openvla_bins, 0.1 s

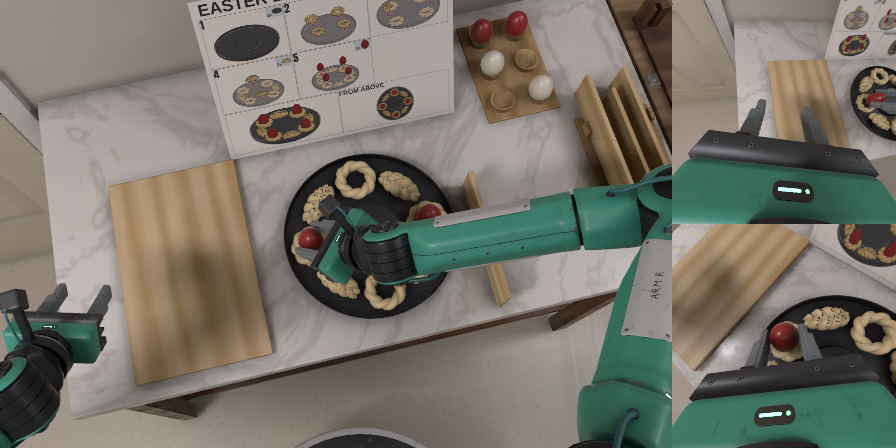R -41 25 1137, -58 -7 81, 48 -84 27, 41. L -356 99 964, 3 -48 88, 100 3 -2, 52. Base. Camera 1149, -1 -32 -95

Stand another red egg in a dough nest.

129 128 134 128 128 128 90 128 128 128 128 128 128 121 128 128 128
